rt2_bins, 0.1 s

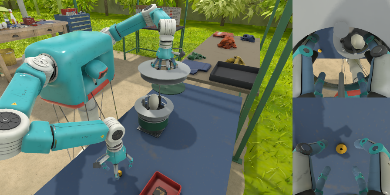R 389 -339 58, 1 -1 -100, -40 92 -1, 71, tips 0 -43 123, 42 0 123, 0 42 123, -42 0 123. L 471 72 334, 0 0 -100, 54 -84 0, 112, tips 0 63 125, 62 0 126, 0 -62 126, -62 0 126. Base. Camera 629 -704 679, -26 80 -54, 95 31 1

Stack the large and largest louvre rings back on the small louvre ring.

0 128 128 128 128 128 128 109 128 128 128 128 128 128 128 128 128 128 128 128 123 116 126 128 128 128 0 128 128 128 128 128 128 128 128 128 128 128 128 128 128 128
